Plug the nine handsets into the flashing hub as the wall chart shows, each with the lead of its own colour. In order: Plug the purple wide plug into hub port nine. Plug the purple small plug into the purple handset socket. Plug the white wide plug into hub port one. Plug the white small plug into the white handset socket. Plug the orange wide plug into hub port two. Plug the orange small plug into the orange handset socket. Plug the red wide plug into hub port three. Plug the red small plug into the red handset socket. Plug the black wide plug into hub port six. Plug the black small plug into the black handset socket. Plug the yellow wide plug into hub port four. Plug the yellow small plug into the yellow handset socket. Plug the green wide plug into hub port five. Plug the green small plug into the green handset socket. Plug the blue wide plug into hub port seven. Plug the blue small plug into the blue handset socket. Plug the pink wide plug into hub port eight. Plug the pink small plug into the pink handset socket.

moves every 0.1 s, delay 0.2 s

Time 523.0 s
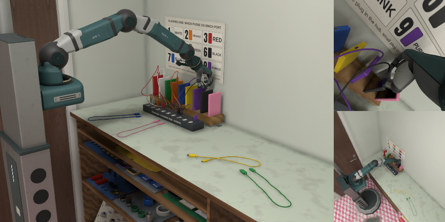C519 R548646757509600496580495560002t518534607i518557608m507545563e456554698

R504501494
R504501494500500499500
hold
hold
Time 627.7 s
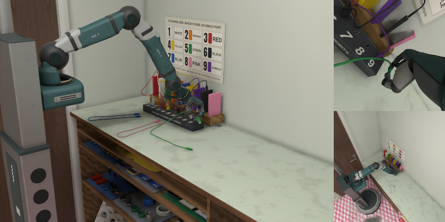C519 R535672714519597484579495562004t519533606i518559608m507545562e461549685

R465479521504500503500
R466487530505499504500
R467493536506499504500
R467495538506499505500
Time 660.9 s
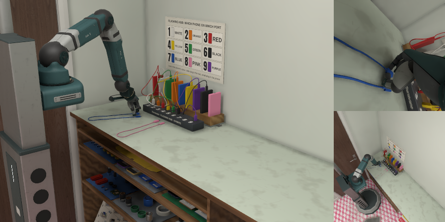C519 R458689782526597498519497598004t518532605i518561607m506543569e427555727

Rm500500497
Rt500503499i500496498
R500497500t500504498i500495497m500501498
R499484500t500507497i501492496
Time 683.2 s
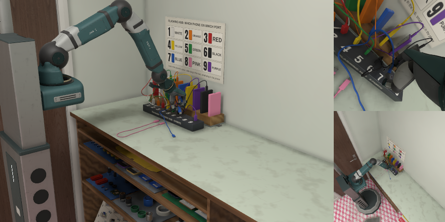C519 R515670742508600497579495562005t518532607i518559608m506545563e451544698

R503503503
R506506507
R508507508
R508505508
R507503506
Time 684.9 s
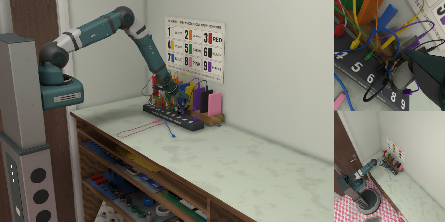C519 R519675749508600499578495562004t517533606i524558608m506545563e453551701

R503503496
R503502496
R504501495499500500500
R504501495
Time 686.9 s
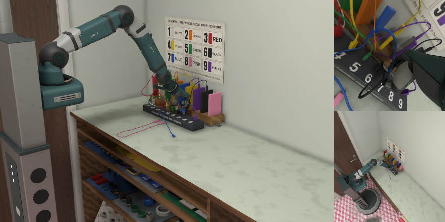C519 R519673749508600499578495562004t517533607i518559609m506545563e453550701

R500504500
R501503499
R502502498
R502502497
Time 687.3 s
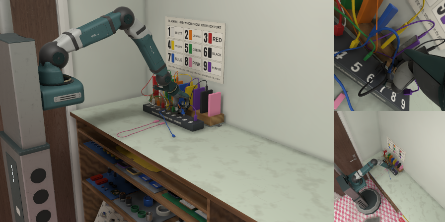C519 R519675749507600498578495562004t517533607i518559609m506545563e453551701

R502501496500500499500
R502501496
R503500496499500500500
R503500496
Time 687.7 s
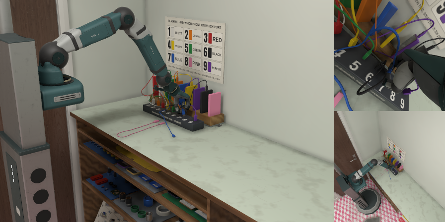C519 R520675748508600498578494562004t517533607i518559609m506545563e453552701

R503500496
hold
hold
hold
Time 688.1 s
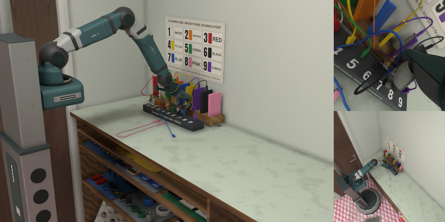C519 R521675747508600497578495562004t517533607i518559609m506545563e454551700

R501503499t502515493i503486492
R501505498t502518490i503483489
R501505498
R501506498
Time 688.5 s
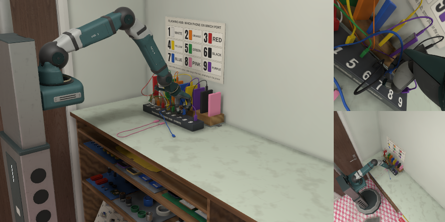C519 R521675747508600497579495562004t517533607i518559609m506545563e454552700

R501507498
R501508499
R500509499
R501509499
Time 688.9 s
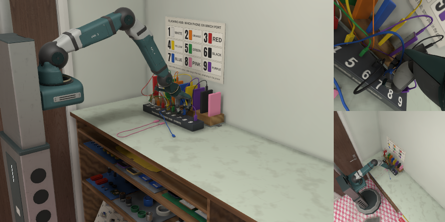C519 R521675746509600498579495562004t517533606i519559608m506545563e454552700

R501509499
R500509499
R500509499499499500500
R501509499
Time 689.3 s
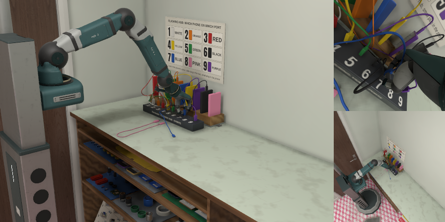C519 R521676746509600498579495561004t518533606i519559608m506545563e455553700

hold
R500509499
R500510500500500500500
R499510501
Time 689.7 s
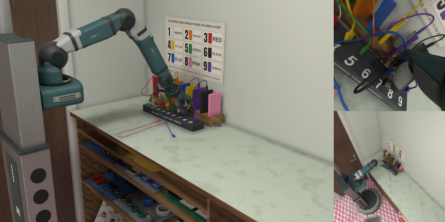C519 R522676746509600497578495562004t518533606i519559608m506545563e455553700

hold
R499510501
hold
hold
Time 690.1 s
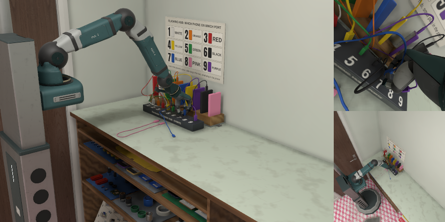C519 R522676746509600498579494562004t517533606i519560608m506546563e455553700

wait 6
R498510501
hold
R498510501
R498508501500500501500
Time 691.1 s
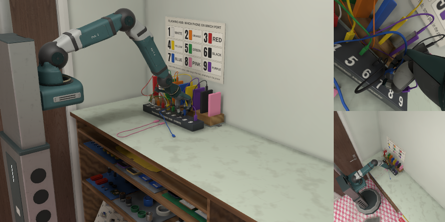C519 R521677746509600498578494562004t517533606i519560608m506545563e455553700

R498508501
R499507501
R499508501
hold
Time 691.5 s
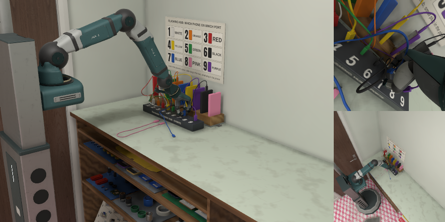C519 R521678746509600498579495561004t516533606i519559608m506545563e455554700

R499507500
hold
hold
R500503500
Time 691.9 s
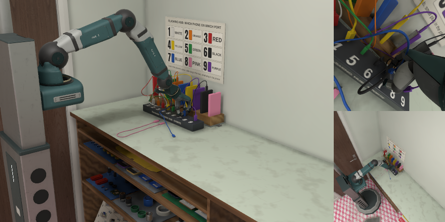C519 R521678746509600498579494561004t516533606i519559608m506545563e455554700

R500500500t503517491
Rt503513494i501487493m500499503
R500500500t502504498i500497497m500499506
Rt501498501i499504499m500499509
Rt501497501i500505499m500501508
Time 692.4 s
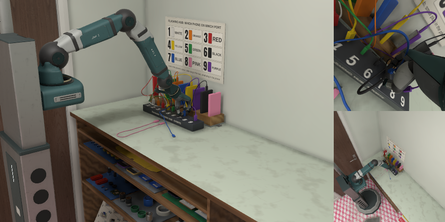C519 R521678746508600497579495562004t516533606i519559608m506545563e455554700

Rt501496501i499505500m500501509
Rm500500507
Rt500499499m499500506
R501499499
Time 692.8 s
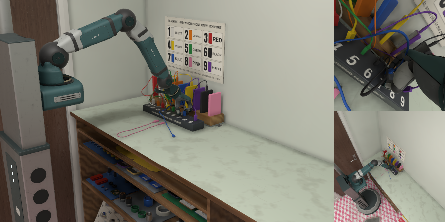C519 R521678746508600497579495562009t518530607i518565608m507544572e455554700

R501492497499500500500t500501499i500499499
R502483495i500498500m500500501
R500473493499500499500i500497500m500501500
R498467492m500500499
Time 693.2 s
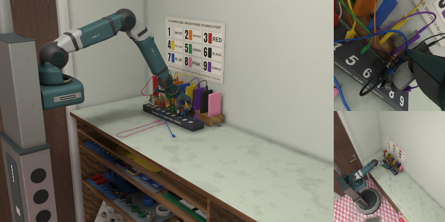C519 R521677746508600497579495562011t518529606i518567608m506543577e454553700

R497468493i500496499m500501499
R498473494m500501499
R499485497i499497499m500501499
R500495499i499497499
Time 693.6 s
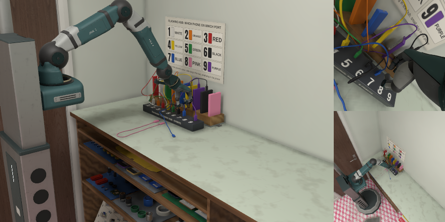C519 R521664743509599496578495562009t518530606i518565608m506543576e451542696

hold
hold
R498500498t499492501i498506499
R497500497t499494500
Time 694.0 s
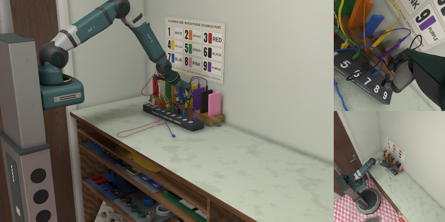C519 R521660742509599496579495562008t518530606i518564608m506543574e449539695

R497500496t498488501i497515499
R496500496i497515499m499500499
R496500496t499493500m500500499
R496500496t499495501i499504502
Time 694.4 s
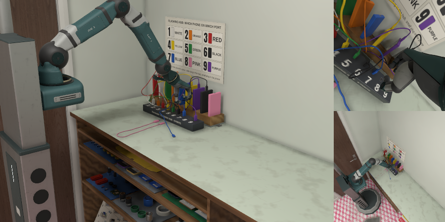C519 R520660741509599496579495562019t517523607i517571607m506544575e449538695

R496500496t499493506i499503509
R495500496m500499500
R494499495500500500500
R494499494t500498502
